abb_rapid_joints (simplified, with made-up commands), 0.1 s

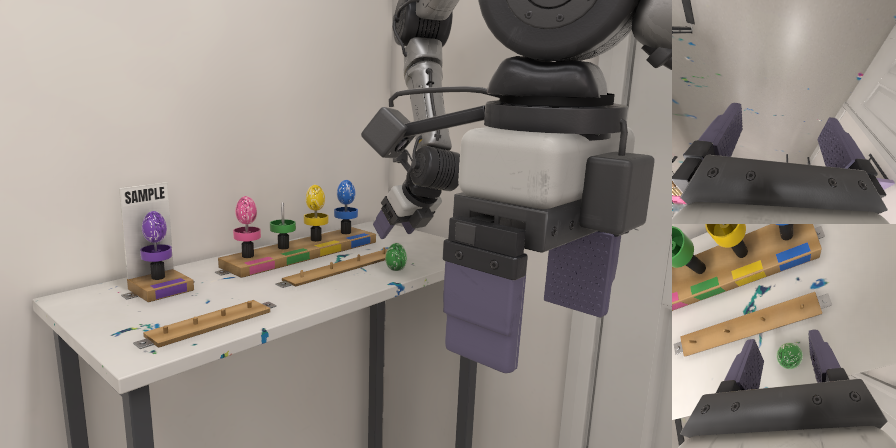R joints -37 66 -45 113 -12 -80 -19, 46 -504 90, 8 -66 -75, -99 -12 0, 57. L joints 38 51 -58 115 -123 92 -18, 423 254 262, 1 -1 -100, -96 -29 -1, 94. Torso joints 634. Base. Camera 665 493 396, -43 -87 -25, -90 44 0
T_ROB_R: MoveAbsJ [-37.3,66.3,-44.9,113.0,-11.8,-80.0,-19.4], v10, fine, tool0;
T_ROB_R: g_MoveTo 57.3;
T_ROB_L: MoveAbsJ [38.2,50.6,-58.4,115.3,-122.6,91.7,-17.8], v10, fine, tool0;
T_ROB_L: g_MoveTo 94.0;
Set_torso [633.7];
Set_base [0.0,0.0,0.0];

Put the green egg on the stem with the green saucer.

T_ROB_R: MoveAbsJ [-36.3,64.7,-45.2,110.5,-11.9,-78.4,-20.2], v100, fine, tool0;
T_ROB_L: MoveAbsJ [38.2,50.7,-58.4,115.4,-122.5,91.7,-17.9], v10, fine, tool0;
Set_base [-0.1,0.1,0.0];
